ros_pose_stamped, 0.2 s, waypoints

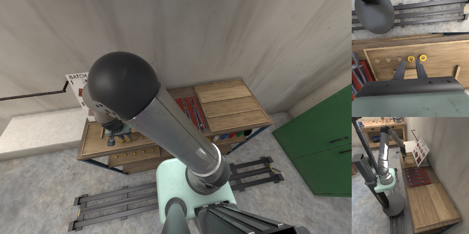R 305 366 60, 0 -1 -100, 0 100 -1, 28. Base. Camera 0 137 685, 52 -10 -85, -19 -98 0
pose: {position: {x: 0.3051, y: 0.3655, z: 0.0603}, orientation: {x: -0.001, y: -1.000, z: 0.005, w: 0.001}}
gripper: {position: 0.0280}
base: {forward: 0.0000, left: 0.0000, turn_left: 0.000}

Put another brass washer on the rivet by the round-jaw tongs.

pose: {position: {x: 0.3046, y: 0.3668, z: 0.0555}, orientation: {x: -0.001, y: -1.000, z: 0.002, w: 0.001}}
